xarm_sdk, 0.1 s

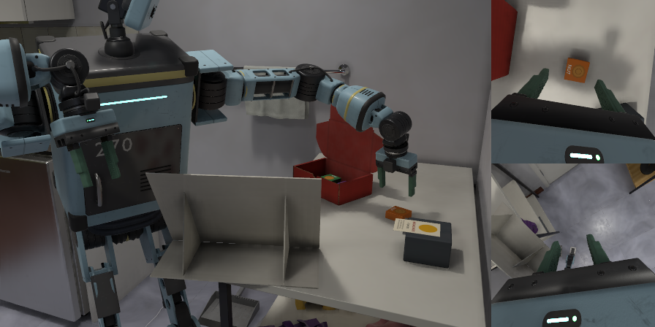R 370 -149 339, 32 9 -94, 32 -95 1, 51. L 325 734 101, -6 21 -98, 98 20 -2, 88. Base. Camera 1226 -331 641, -82 48 -32, 51 86 -3
right.set_servo_cartesian([370.3, -149.3, 339.1, 179.1, -19.6, 19.1])
right.set_gripper_position(392)
left.set_servo_cartesian([324.9, 734.4, 101.4, -178.9, -12.4, 101.3])
left.set_gripper_position(682)
base.move(0.0, 0.0, 0.0)

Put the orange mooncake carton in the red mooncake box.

right.set_servo_cartesian([369.7, -149.5, 339.3, 179.3, -19.6, 18.9])
left.set_servo_cartesian([337.7, 736.2, 98.4, -179.4, -13.3, 101.9])
